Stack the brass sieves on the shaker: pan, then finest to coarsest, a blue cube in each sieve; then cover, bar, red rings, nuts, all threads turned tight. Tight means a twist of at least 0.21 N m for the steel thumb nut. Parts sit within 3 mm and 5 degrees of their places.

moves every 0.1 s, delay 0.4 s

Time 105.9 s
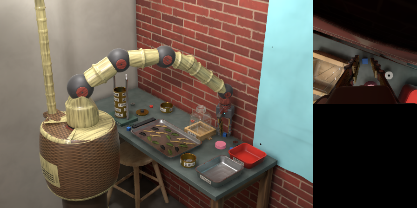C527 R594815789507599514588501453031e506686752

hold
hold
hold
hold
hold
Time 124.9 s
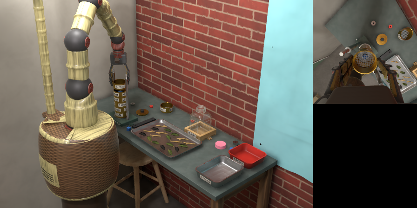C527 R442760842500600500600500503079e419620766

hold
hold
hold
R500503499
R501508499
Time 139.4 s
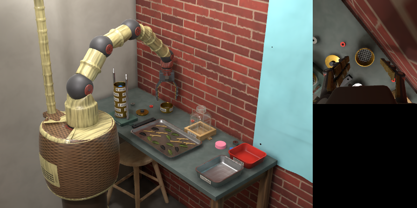C527 R513799869500600500600500503102e463666800

R500516498
R499516498501500500500
R500515498
R500513498
R500511498
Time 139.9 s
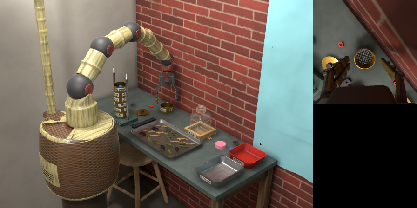C527 R513806869500600499600500503102e464671801

R499507498
hold
hold
R500497499500500500466
R500498499
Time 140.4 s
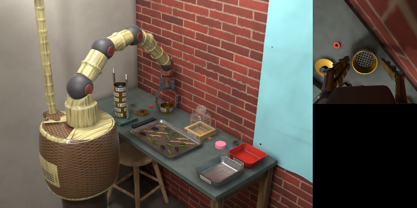C527 R513813869500600500600500503102e465675802

hold
hold
hold
hold
hold
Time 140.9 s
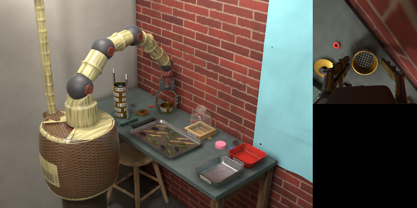C527 R512813869500600500600500503098e465675802

hold
hold
hold
hold
hold
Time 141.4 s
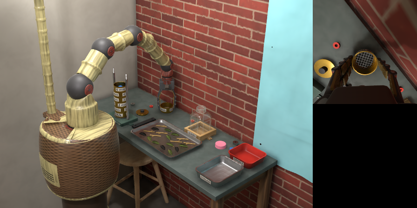C527 R513813869500600500600500503080e465675803

R500487499
R499475498
R496461497
R489456494
R480451492
R470450488
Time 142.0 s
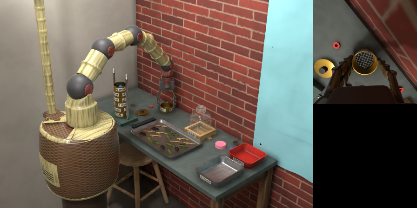C527 R513811869500600500600500503079e464672801

R462450484
R457449482
R454449482
R453450481
R453450481
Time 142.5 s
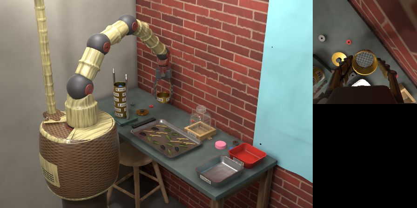C527 R503789865501600501600499503079e454652794

R454450481
R453449481
R453449482
R453449482
R453450481
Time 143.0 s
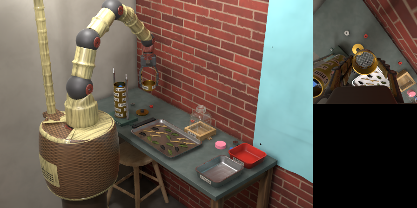C527 R480764856501600501600499503079e437630779

R453451481
R454457481
R462482484
R473510489
R486534494
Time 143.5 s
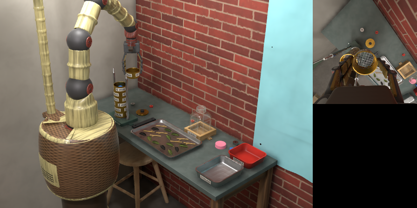C527 R457740848501600501600499503079e421616761

R495542499500499501500
R500538499
R500527497501500500500
R499512497
hold
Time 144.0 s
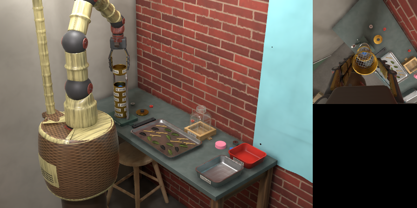C527 R443741842500600499600500503079e417615759

hold
R501498499
hold
hold
R500503498
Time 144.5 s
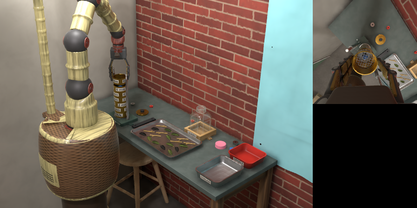C527 R443751842500600500600500503079e418617762

R500508497
R500511497
R500508499
R500504499
hold
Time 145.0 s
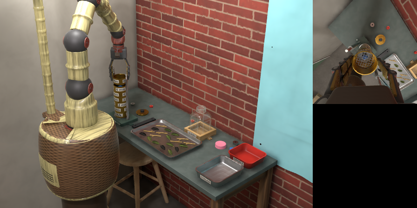C527 R443753842500600500600500503079e419618763

hold
R500500498500500500513
hold
hold
hold
hold
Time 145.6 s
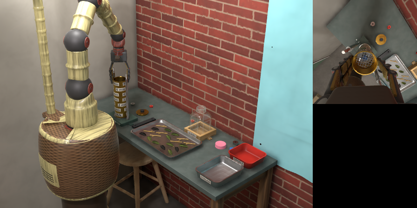C527 R443756842500600500600500503079e419619765

hold
hold
hold
R500486499
R500471499
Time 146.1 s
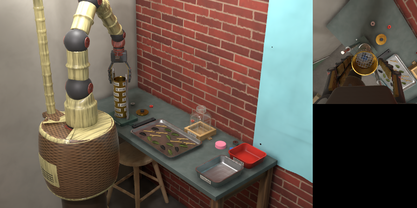C527 R443756842500600500600500503092e419619765

R500451499
R502443494500500500460
R514452481500499500460
R528474466500499500460
R538503455499499500500
R542524452499499500500
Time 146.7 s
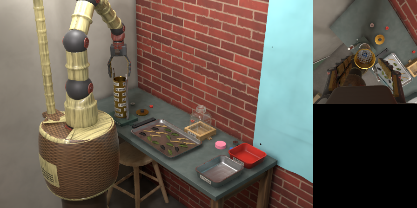C527 R443741842500600501600500503092e416614756

R543535452499499499460
R545535454499498499460
R548532455499498499462
R552530456
R556527459500499499500
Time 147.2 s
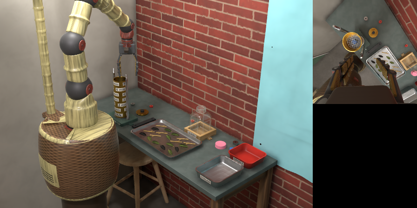C527 R461742822499600501600501505070e419612747

R558526461500498498500
R560524463499498498500
R560522464
R562520466499499499500
R563520467
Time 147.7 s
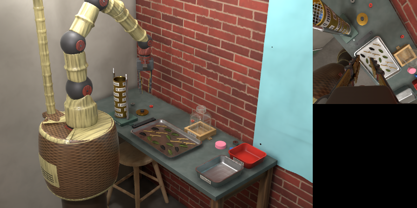C527 R484756804499600501600501508031e429615747

R564520468499498498500
R564519468499498498500
R564519468
R564519468500499499500
R563519469500498499500
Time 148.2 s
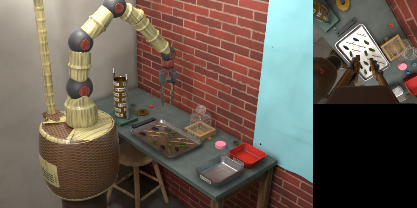C527 R518768787499600501599501511032e453625748

R563519469
R563519469499498498500
R563519469
R562519469
R562519469500499498500
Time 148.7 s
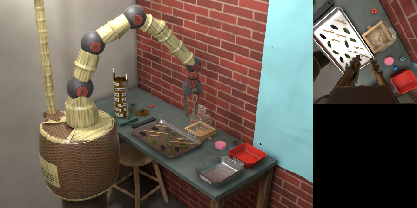C527 R550777772498600501599501514032e475639745

R561521470500498498500
R558524472500498499500
R548529476
R535532482
R519531490499499498500
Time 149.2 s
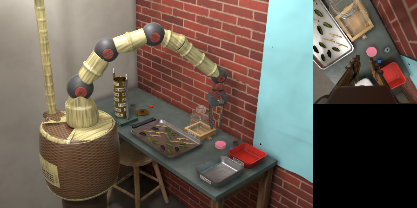C527 R582787757499600501599501516032e496659739

R508525495
R501515498
hold
hold
R498499500
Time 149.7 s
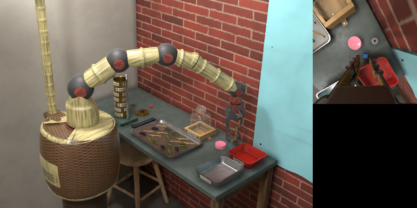C527 R598802749499600500598501518032e508679736

hold
hold
hold
R497498501
hold
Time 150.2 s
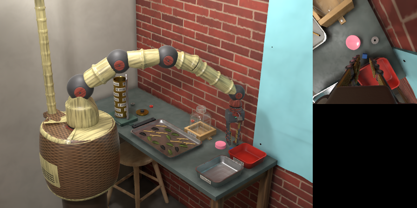C527 R598804749500600500598500518032e508680736

hold
hold
R499500501500496500500
R499503501500492500500
R498508501500492500500
R498512500500495500500
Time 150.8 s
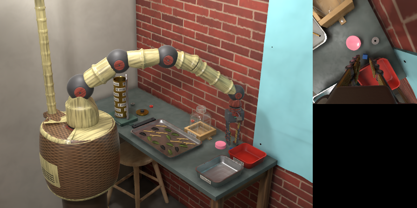C527 R598804749500600500598500518032e508680736

R498515500
R499515500
R499514500
R498511500
R498505500
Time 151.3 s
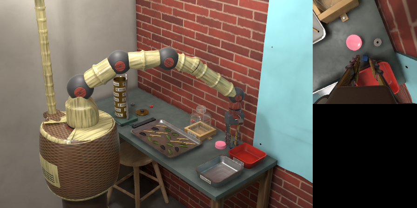C527 R598809750499600500596500527032e509684736

R498501500
hold
R498498500500500499478
hold
hold
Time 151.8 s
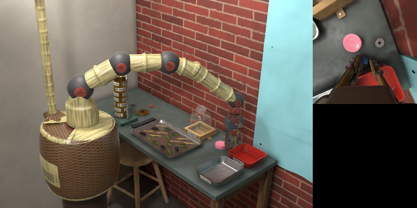C527 R598814750500600500596500527032e510688736

hold
hold
R499498500
hold
hold
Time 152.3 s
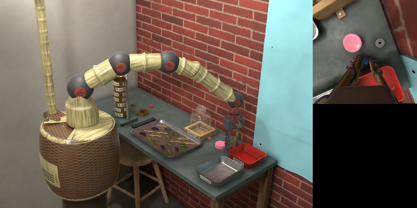C527 R598815750500600500596500527024e510687736

hold
hold
R499485500
R497472501
R492459504500501500500
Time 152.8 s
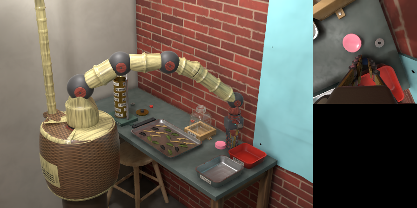C527 R598815750500600500596500527018e510687736

R482458509500503501500
R469458518500506501500
R456461526500509501500
R445465532500511500500
R442466533500512501500
